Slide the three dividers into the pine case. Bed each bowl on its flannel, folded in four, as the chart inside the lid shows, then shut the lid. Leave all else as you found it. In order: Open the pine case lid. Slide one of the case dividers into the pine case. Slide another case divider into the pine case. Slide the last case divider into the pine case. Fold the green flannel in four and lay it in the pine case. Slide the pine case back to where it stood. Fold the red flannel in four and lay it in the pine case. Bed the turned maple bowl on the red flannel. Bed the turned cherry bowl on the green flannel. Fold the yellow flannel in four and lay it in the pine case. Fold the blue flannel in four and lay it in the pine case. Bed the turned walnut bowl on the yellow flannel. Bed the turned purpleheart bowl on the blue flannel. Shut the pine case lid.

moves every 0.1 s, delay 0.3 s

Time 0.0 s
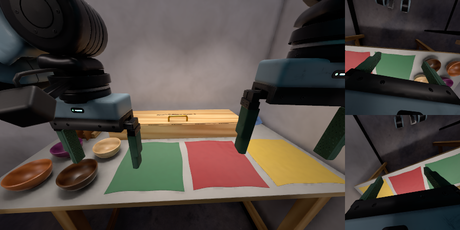C524 R543529283500600500400500509110e609504255 L469541290501600500400501509110e397510276 E506523

hold
E510504
E536513
E568524
E594533
E602535
E587530
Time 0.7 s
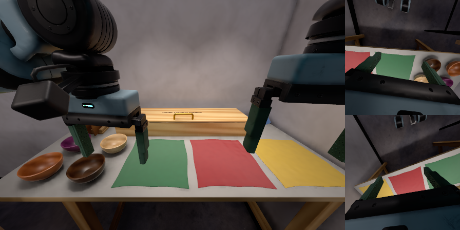C525 R547528279500600500402500517110e611503246 L474540292501600500401501517110e402509284 E511525

E556519
hold
hold
hold
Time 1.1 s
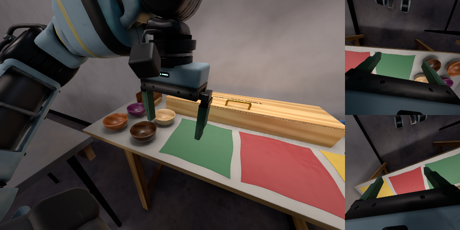C533 R565525258500600501416500555110e611500202 L503537299501600500416501554110e433506320 E534533

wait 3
E498500
E485500
E459500
E426500
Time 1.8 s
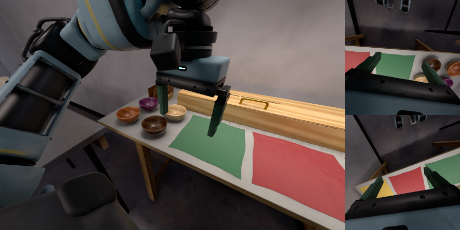C534 R567524254500600501420500560110e609499196 L508536299501600500419501559110e439505324 E537534

E395500
E370500
E355500
E350500
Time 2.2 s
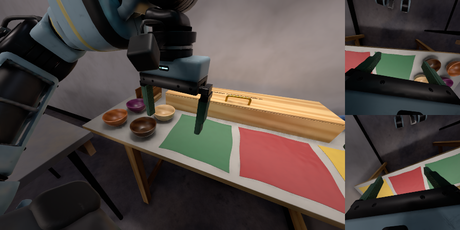C534 R562524263500600501412500547110e612499212 L497536299501600500412501547110e425505314 E529534

E358500
E376500
E404500
E439500
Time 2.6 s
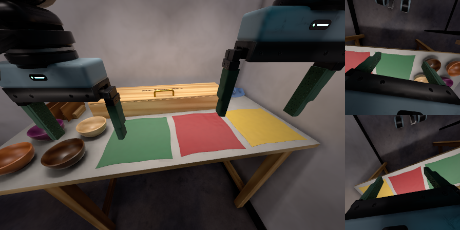C535 R530524291500600500401500490110e601499276 L456536284501600500401501489110e389505256 E495534

hold
hold
hold
hold
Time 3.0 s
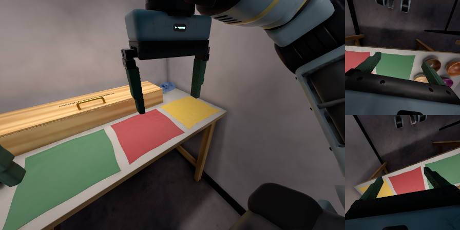C535 R498524297499600500416500446110e567499316 L435536257500600501416501446110e387505202 E468534

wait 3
E512511
E537534
E565560
E581575
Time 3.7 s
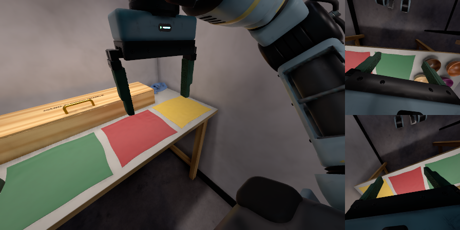C535 R495524297499600500418500443110e563499318 L434536254500600501418501442110e388505197 E466534

E576570
E551547
hold
hold
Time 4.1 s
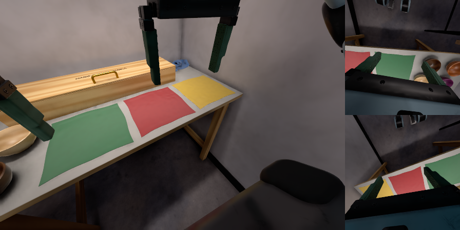C546 R511519299499600500408500462110e582494305 L442531271501600501408501462110e385501225 E478546

hold
hold
hold
hold
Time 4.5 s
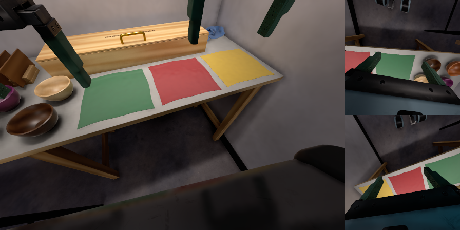C555 R523516299499600500402500479110e594491293 L450528283501600501402501478110e386497248 E488555

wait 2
R500501500e501499500 L500501500e499499500
Re502497500 Le499497500
Re502496500 Le499496499
Re502495500 Le498495499
Re503494500 Le498494499
Re503493500 Le498492499
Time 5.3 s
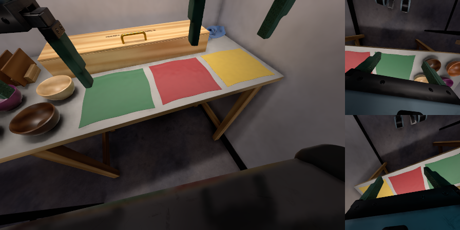C556 R523517300500600500402500479110e595492293 L450529284501600501402501478110e386498249 E488555

R500501500e503492500 L500501500e498492499
Re503491500 Le498491499
Re503490500 Le498490499
R500501500e504489500 Le498489499
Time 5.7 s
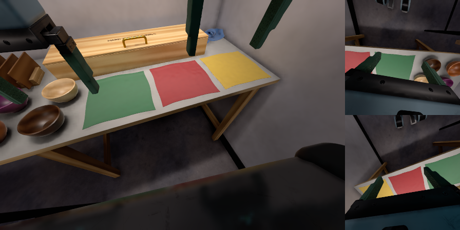C556 R523522301500600500402500479110e595494294 L450534285501600500402501478110e385500250 E488555

Re504489500 Le498489499
Re503489500 Le498489499
Re503489500 L500501500e498489499
Re503489500 Le498489499
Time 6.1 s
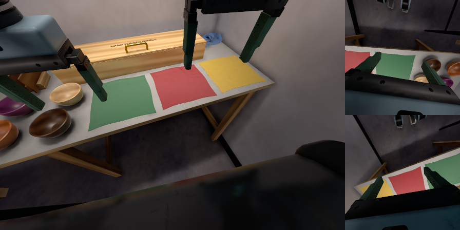C556 R522530303500600500402500479110e596497296 L449542287501600501402501478110e384503251 E488555

Re503489500 Le498488499
Re502488500 Le498488498
Re502487499 Le499488498
R500501499e502488499 Le499488498
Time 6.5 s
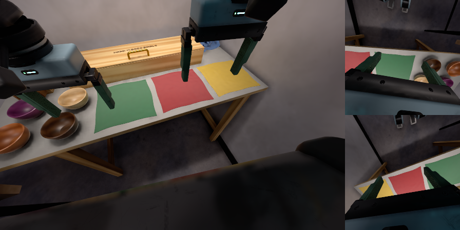C556 R522539305500600500402500479110e597501299 L449551290500600501402501478110e382507253 E488555

Re502488499 L500500499e499488498
Re502487499 Le500487498
Re501486498 Le500486498
Re501485497 Le500486498
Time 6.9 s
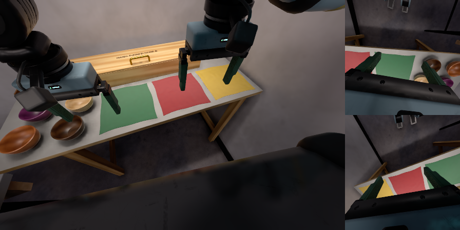C556 R521549308500600500402500479110e598505301 L448561292500600500402500478110e381511255 E488555

R500500500e501485497 L500500500e501486497
R500499500e500485497 Le502484497
Re500487496 Le503486497
R500500500e500490497 L500500500e501490497
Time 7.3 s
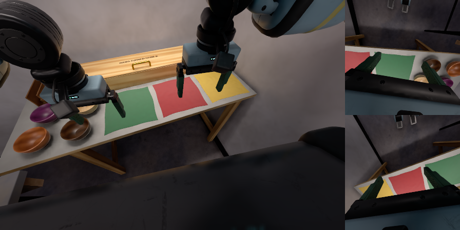C556 R520559312500600500402500479110e597509304 L447571296500600500402500478110e381515258 E488555

Re500493498 Le501493498
R500497500e500493497 L500497500e501493497
Re500495498 Le500497498
hold
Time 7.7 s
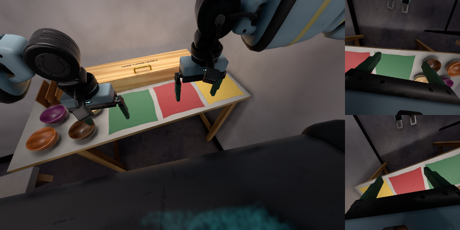C556 R519568317500600500402500479110e596512308 L446580301500600500402500478110e381519262 E488555

hold
hold
hold
hold
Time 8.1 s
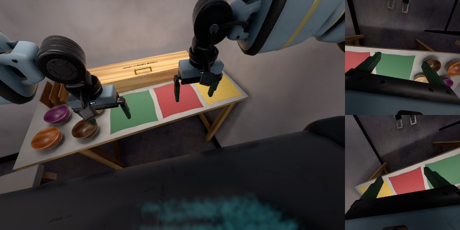C556 R519571319500600500402500479110e596514309 L446583303500600500402500478110e381520264 E488555

hold
B501500500
B507500502
B517500504
B527499506
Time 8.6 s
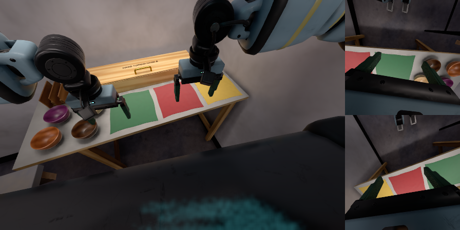C556 R519570319499600500402500479110e596513309 L446582303500600500402500478110e381520263 E488555

B537499509
B546499511
B554499512
B559499514
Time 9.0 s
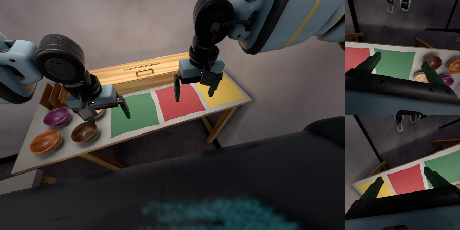C555 R519570319499600501402500479110e596513307 L446582303500600501402500478110e381520262 E488555

B563499515
B566499516
B566499516
B565499515
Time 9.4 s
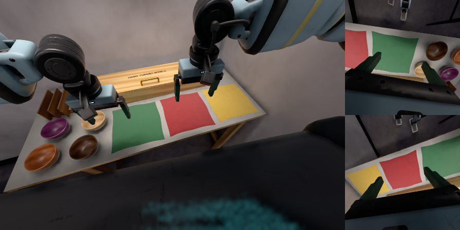C556 R519570319499600500402500479110e597513305 L446582303500600501402500478110e382520261 E488555

B563498515
B558499514
B553499512
B547499511
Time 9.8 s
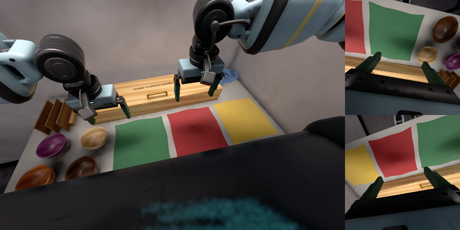C556 R519570319500600500402500479110e597513305 L446582303500600501402500478110e382520260 E488555

B538499509
B528499507
B518499504
B508500502
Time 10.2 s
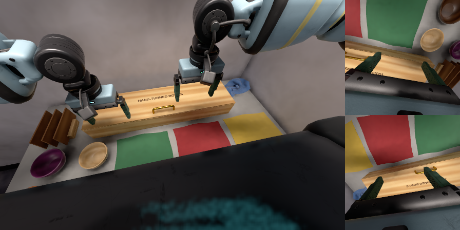C556 R519570319500600500402500479110e597513306 L446582303500600500402500478110e381520261 E489555

hold
hold
hold
hold
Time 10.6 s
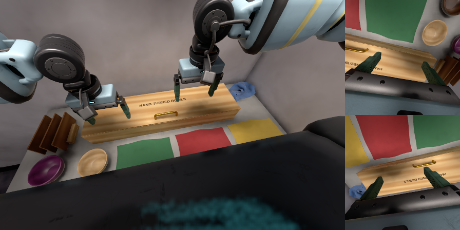C556 R519570319500600500402500479110e596513308 L446582303500600500402500478110e381520263 E488555

hold
hold
hold
R498502500501503501497 L494501500500500500497
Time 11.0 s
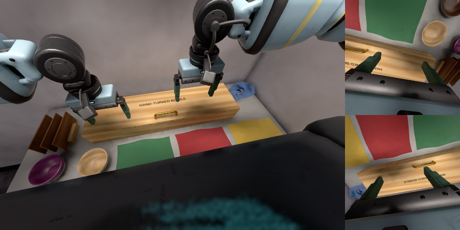C556 R519570319499600500402500479110e596513309 L446582303500600501402500478110e381520263 E488555

R495504500502507503492 L488502502500500500491
R493506500502511504500 L481503503
R491507500503514505495 L476504503500500500494
R490508500504515506500 L473504503
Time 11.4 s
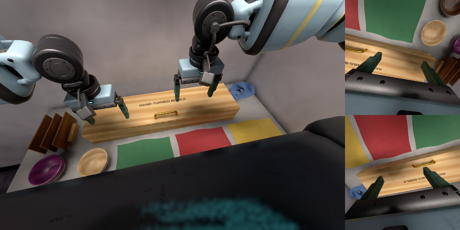C556 R518571319498600501402499482102e596513309 L444583303500600501402500478102e380520263 E488555

R490508500504515506494 L473504503500500500493
R491508500504515505500 L474504503
R491508500504515505495 L474505503500500500494
R491509500504515506500e498499501 L474505504e491502486
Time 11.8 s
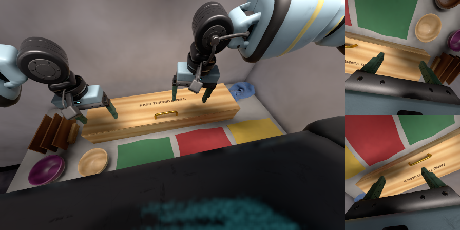C556 R514574319491599507400491503091e596514309 L434584305501600501402501478089e375523257 E488555

R491508500503515506494 L474504504500500501494
R491507500503515506500 L474503504
R491508501504515506495 L474504503500500500494
R491509501504515506500 L474504503
